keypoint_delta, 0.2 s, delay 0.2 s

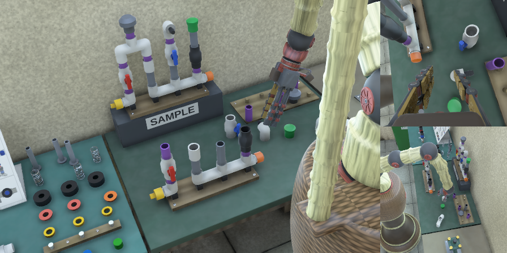R 179 970 1159, -37 89 -26, -19 20 96, 46. Base. Camera 1087, -6 65 76, 100 9 0

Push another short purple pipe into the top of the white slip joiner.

R436476560544529530558516543 B500500500
